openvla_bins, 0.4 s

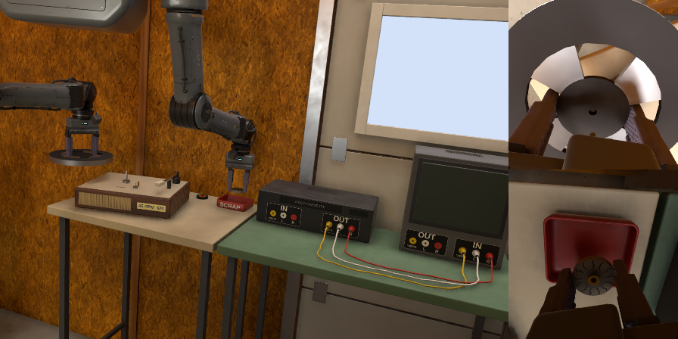R -59 65 1578, -9 97 21, 99 11 -7, 43. L -577 -50 1513, -10 97 21, 78 -5 62, 72. Base. Camera 469, 9 -97 -21

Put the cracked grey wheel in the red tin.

120 158 136 127 131 129 81 128 128 128 128 128 128 157 128 128 128
